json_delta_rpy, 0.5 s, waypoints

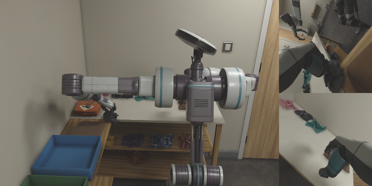R 525 38 976, 0 0 -100, 98 21 0, 70, tips 21 13 153, 30 103 154, 6 104 154. L 432 573 882, 50 -5 -87, 7 100 -1, 0, tips 20 -45 153, 30 -63 155, 7 -59 153. Base. Camera -1295 239 1815, 91 6 -41, 6 -100 0

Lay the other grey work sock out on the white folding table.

{"right": {"position": {"x": 0.0, "y": 0.0, "z": 0.3}, "thumb": {"thumb_x": 0.0, "thumb_y": -0.6, "thumb_z": 0.0}, "index": {"index_x": 0.0, "index_y": 0.5, "index_z": 0.1}, "middle": {"middle_x": 0.1, "middle_y": 0.2, "middle_z": -0.4}}, "left": {"position": {"x": -26.0, "y": 10.6, "z": -4.3}, "rotation": {"roll": -0.6, "pitch": -13.4, "yaw": -4.3}, "thumb": {"thumb_x": 5.1, "thumb_y": -34.3, "thumb_z": -14.6}, "index": {"index_x": -2.0, "index_y": 24.6, "index_z": -10.8}, "middle": {"middle_x": 0.3, "middle_y": 8.0, "middle_z": -4.6}}}
